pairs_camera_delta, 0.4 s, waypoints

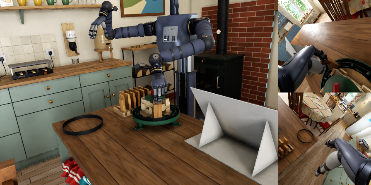R -266 -389 1501, 7 95 30, -64 28 -72, 96, tips 15 -12 123, 21 106 124, 4 106 125, -13 107 122, -28 104 102. L 93 39 1132, 7 95 29, -7 -28 96, 9, tips 15 -35 124, 24 -59 126, 7 -59 126, -10 -43 56, -22 -41 51. Base. Camera 560, -7 -95 -30

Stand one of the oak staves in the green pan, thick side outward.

R: position x=+0 y=+0 z=+0 thumb thumb_x=+0 thumb_y=+0 thumb_z=+0 | L: position x=+1 y=-2 z=-1 rotation rx=+0.3 ry=+0.0 rz=+0.0 grip=+11 thumb thumb_x=+0 thumb_y=+6 thumb_z=+0 index index_x=+0 index_y=-7 index_z=+0 middle middle_x=+0 middle_y=-6 middle_z=+0 ring ring_x=+0 ring_y=+1 ring_z=+2 little little_x=+0 little_y=+1 little_z=+1 | base forward=+0 left=+0 turn_left=+0.0
